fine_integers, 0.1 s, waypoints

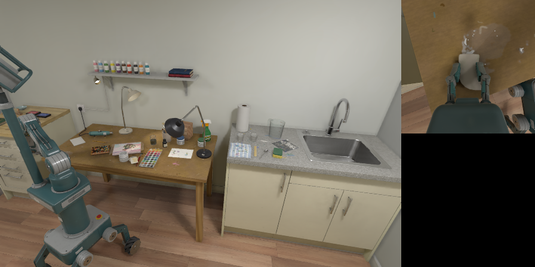R 251 522 775, 73 -3 -68, -2 -100 1, 29. Base. Camera -539 -1288 1806, 78 41 -47, 47 -88 1
25106,52222,77520,28626,-259,12414,2889,0,0,0

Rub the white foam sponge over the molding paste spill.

25313,53410,77539,28660,-233,12421,2859,0,67,-2
